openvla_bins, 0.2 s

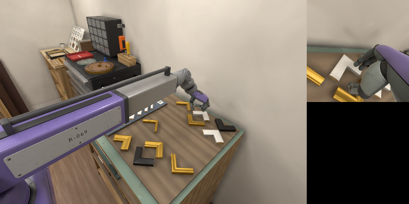R 254 36 855, 0 83 56, 100 4 -5, 39, tips 15 21 122, 24 75 123, 6 75 123, -8 31 79, -18 32 71. Base. Camera 590, 1 -82 -57

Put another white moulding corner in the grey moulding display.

157 141 125 128 129 128 106 128 128 128 128 128 128 128 128 128 128 128 128 128 128 128 128 128 128
